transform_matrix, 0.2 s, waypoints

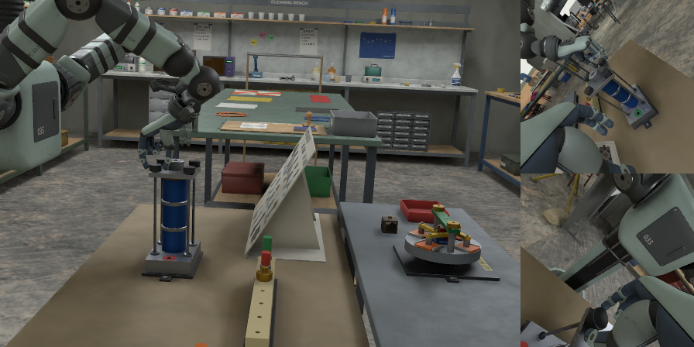R 398 -83 236, 0 0 -100, -98 19 0, 18, tips 13 18 104, 13 61 105, 5 36 62, -9 34 55. L 413 173 251, 0 0 -100, -26 97 0, 52, tips 12 -7 105, 20 -71 105, 5 -71 105, -9 -34 55. Base. Camera 677 -1355 502, -4 98 -21, 100 5 4
right matrix: -0.188 -0.982 0.003 0.398 -0.982 0.188 0.005 -0.083 -0.005 -0.002 -1.000 0.236; gripper: 0.018; thumb: 0.013 0.018 0.104; index: 0.013 0.061 0.105; middle: 0.005 0.036 0.062; ring: -0.009 0.034 0.055
left matrix: -0.966 -0.259 -0.001 0.413 -0.259 0.966 0.004 0.173 0.000 0.004 -1.000 0.251; gripper: 0.052; thumb: 0.012 -0.007 0.105; index: 0.020 -0.071 0.105; middle: 0.005 -0.071 0.105; ring: -0.009 -0.034 0.055
base: 0.000 0.000 0.000

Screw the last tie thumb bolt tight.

right matrix: 0.228 -0.974 0.006 0.397 -0.974 -0.228 -0.001 -0.082 0.003 -0.006 -1.000 0.237; thumb: 0.012 0.018 0.104; middle: 0.005 0.036 0.061; ring: -0.008 0.034 0.055
left matrix: -0.966 -0.259 -0.001 0.412 -0.259 0.966 0.004 0.174 0.000 0.004 -1.000 0.251; thumb: 0.013 -0.007 0.105; index: 0.020 -0.072 0.105; middle: 0.005 -0.072 0.105
